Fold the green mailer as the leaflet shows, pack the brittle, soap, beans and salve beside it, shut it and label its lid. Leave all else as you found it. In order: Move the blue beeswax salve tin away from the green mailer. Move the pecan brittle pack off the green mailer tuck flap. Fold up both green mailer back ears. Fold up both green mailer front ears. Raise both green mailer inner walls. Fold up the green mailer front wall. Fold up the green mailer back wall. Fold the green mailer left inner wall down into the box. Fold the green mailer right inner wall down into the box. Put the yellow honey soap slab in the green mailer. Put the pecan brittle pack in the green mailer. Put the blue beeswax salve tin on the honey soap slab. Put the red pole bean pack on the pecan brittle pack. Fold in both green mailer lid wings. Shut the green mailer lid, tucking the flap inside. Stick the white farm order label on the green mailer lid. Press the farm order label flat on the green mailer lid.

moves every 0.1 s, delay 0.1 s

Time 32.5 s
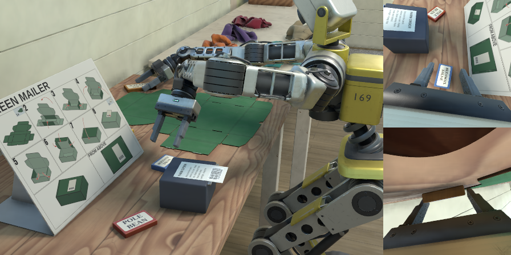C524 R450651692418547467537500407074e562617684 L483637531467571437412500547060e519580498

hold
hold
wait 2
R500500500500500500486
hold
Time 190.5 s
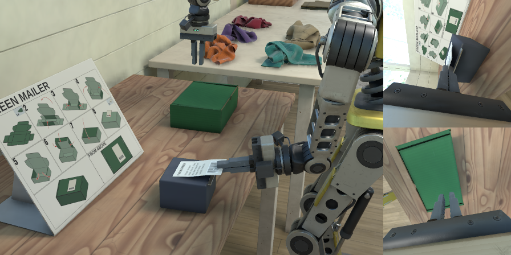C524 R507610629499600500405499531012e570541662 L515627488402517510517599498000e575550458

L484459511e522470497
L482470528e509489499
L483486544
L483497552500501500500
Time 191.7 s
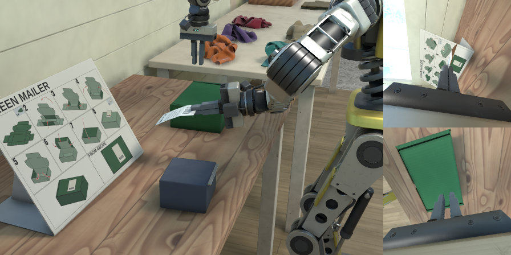C524 R507610629499600500405499531012e570541662 L502616545402518512518598497000e547571476

L512501554500501501500e470530545
L514501554
L515501554501501500500
L515501553
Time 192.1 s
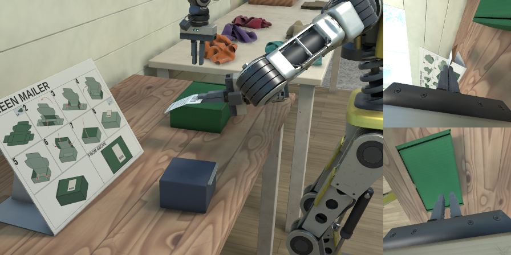C524 R507610629499600500405499531012e570541662 L508616568402517513517599498000e537584497

L515500553500501500500
L516500554e504533548
L516501554500501500500e516539544
L516501553500501500500e524539542
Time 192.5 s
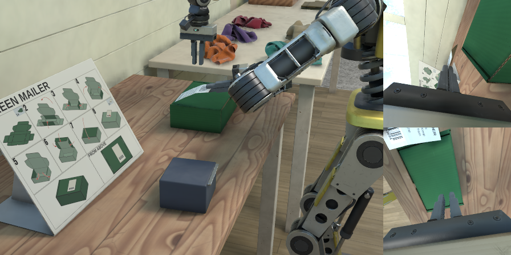C524 R507610629499600500405499531012e570541662 L515617591403517514517598497000e539598518

L515500553500502500500e528535542
L515500553e532531543
L515502552e534526543
L513505546e530517539
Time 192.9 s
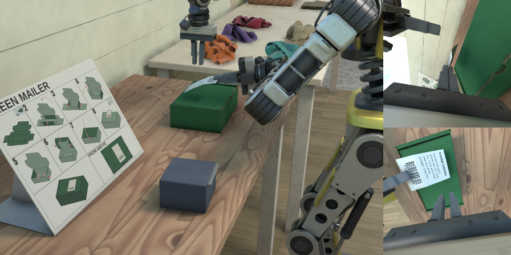C524 R507610629499600500405499531012e570541662 L521617613403518515518598497000e552612537

L510508536e520508530
L506514520
L502517508
L500512501
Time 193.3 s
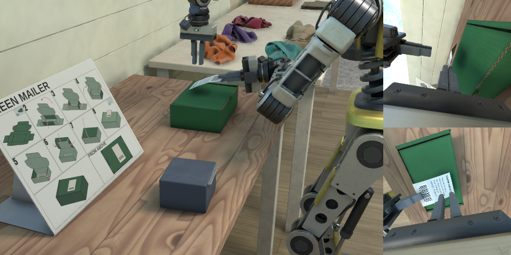C524 R507610629499600500405499531012e570541662 L524622623403517515517598497000e558614545

hold
L500500500500501500500
hold
R500502500 L500500499
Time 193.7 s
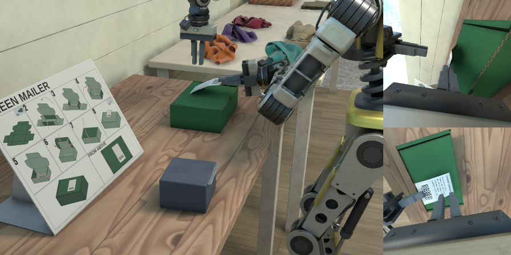C524 R507610629499600500405499531012e570541662 L524623623403517516517598497000e558615545

R500510500 L501502497
R499519500 L502504495
R498526500 L501507496
R498530500500499500500 L500510499
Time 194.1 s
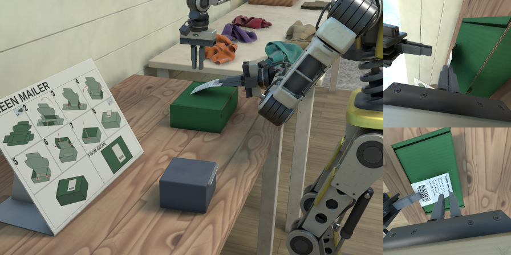C524 R506617629500600500405500531012e569546661 L524625622403517516517598497000e559615543

R499532500 L500510500
R499530499e496516493 L500508500
R499525499e497511493 L500505500
R499520499e497511494
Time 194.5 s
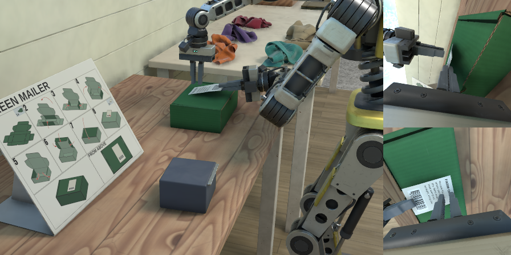C524 R506630629500600500405500530012e568552659 L524628622403517516517598497000e560616543

R499514500
R500510500
R500507500
R500507500
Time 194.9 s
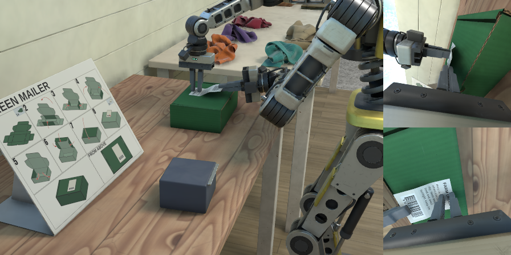C524 R506634629499600500405499530012e567555658 L524628622403517516517598497000e560616543

hold
R500507500
hold
hold
L500499500501500500516
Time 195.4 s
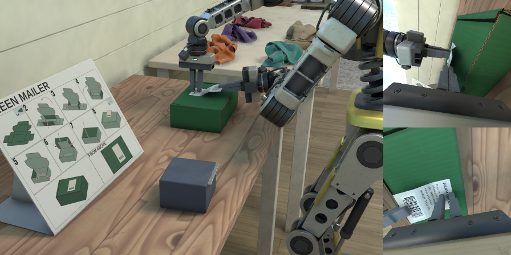C524 R506634629499600501405499530011e567555658 L524628622403517516517598496000e560616543

hold
R501507500 L500500500
hold
L501501500
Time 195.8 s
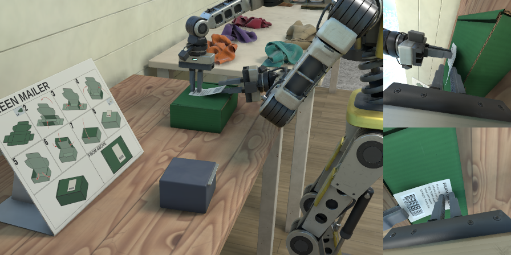C524 R505634629499600500405499530012e567555658 L524628622403517516517599497016e560616543

L505501499
L510500498
L514500498
L514501498
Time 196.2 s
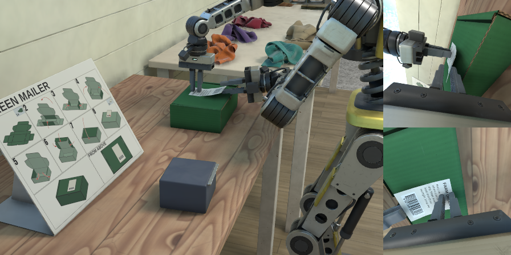C524 R506634629499600500405499530012e567555658 L527628621403517516517599497016e561617543

L513501498
L510500497e509505497
L503498489e508505488
R501505500 L495496480e501503479
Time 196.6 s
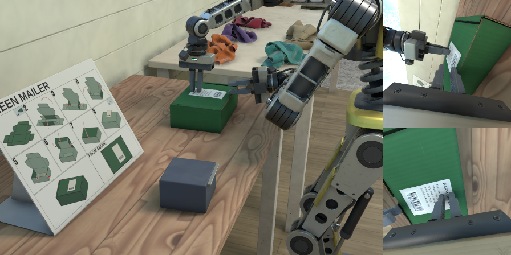C524 R506634629499600500405499530012e567555658 L533628620403517516517599497016e565619541

R501500500 L489494471
R503494499 L487494465
R510491497 L484493460
R518492495 L481493457
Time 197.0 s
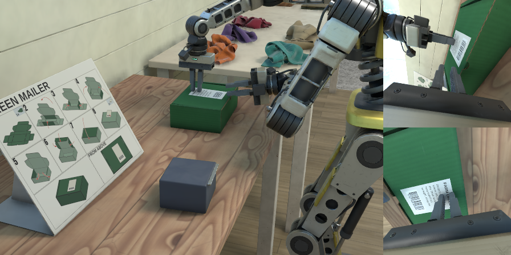C524 R506633628499600500405499530012e568553660 L528626607403518516517598497016e561618526

R521497494 L478493454e486485454
R519502494 L477494453e487481452
R511507496 L477493453e490477452
R505511499 L478494456e494475455
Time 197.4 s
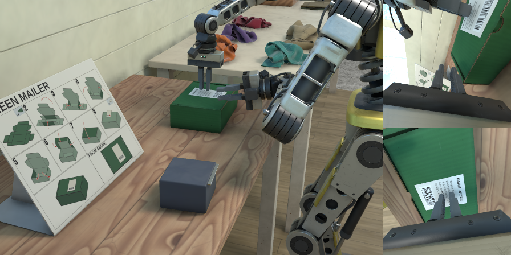C524 R514632626499600500405499530012e570551664 L519623587403517516517598497016e556610505

R501512500 L482495465e496478465
R500510500 L488497476
L494499488
R500507500 L497501496
